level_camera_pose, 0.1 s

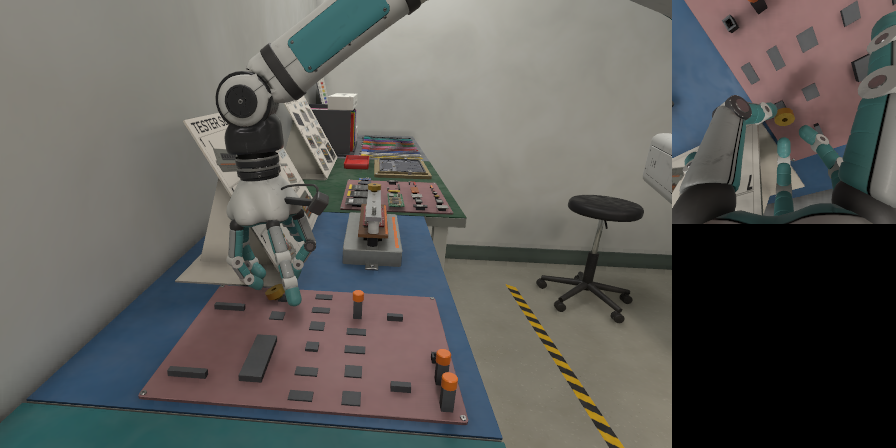R -88 278 578, 10 99 0, -99 10 -6, 39, tips 0 -27 147, 113 -36 129, 17 23 147, -16 22 146, -113 -37 129. Camera 322, 1 32 95, 100 -2 0
R478569394510599500401510494039t500500500i500500500m500500500r500500500l500500500

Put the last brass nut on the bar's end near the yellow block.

R478574394510599500401510494039t500499500i500500501l500500501
